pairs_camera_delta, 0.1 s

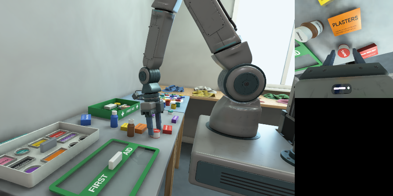R 32 131 690, 11 99 9, 53 -14 84, 56. Base. Camera 1097, 6 -98 -20

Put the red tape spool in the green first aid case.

position x=+0 y=+2 z=+0 rotation rx=+0.0 ry=+0.0 rz=+0.1 | base forward=+0 left=+0 turn_left=+0.0
